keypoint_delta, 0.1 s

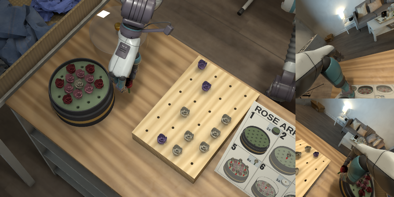R -95 1239 692, 1 100 0, -54 0 -84, 15, tips 22 34 153, 23 82 154, 9 56 79. L 387 1146 290, 0 100 0, 30 0 95, 119, tips 21 13 152, 30 -130 154, 6 -130 154. Camera 1441, -2 89 45, 100 3 0

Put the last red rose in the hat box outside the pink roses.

R452501498493500484503500514t501509498i501491498m500500500 L500500500500500500500500500
